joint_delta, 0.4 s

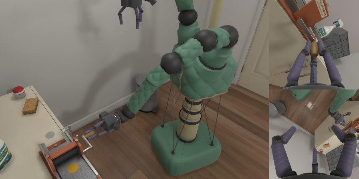R joints -35 26 9 74 -17 83 39, 493 42 443, 0 0 -100, 0 100 0, 102. L joints 13 76 22 52 5 -68 -112, 811 278 35, 94 33 0, 0 -1 100, 22. Torso joints 257. Camera 830 969 782, -28 -75 -59, -94 35 -1

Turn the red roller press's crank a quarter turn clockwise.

R500499500501500500500501 L498476523531502472501555
